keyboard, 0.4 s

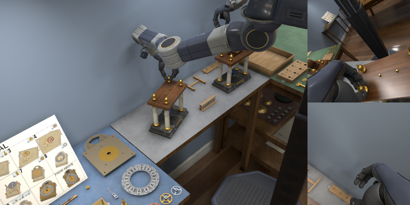R 300 756 1507, 0 100 1, -68 0 73, 28, tips 15 25 125, 24 68 125, 6 68 125, -10 40 66, -21 39 59. L 14 851 1216, 1 100 0, -99 1 17, 8, tips 19 -35 124, 24 -58 126, 6 -58 125, -10 -43 56, -22 -42 51. Base. Camera 1889, -4 63 77, 100 7 0

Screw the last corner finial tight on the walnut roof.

L> e3 x8 thumb -2 -1 0
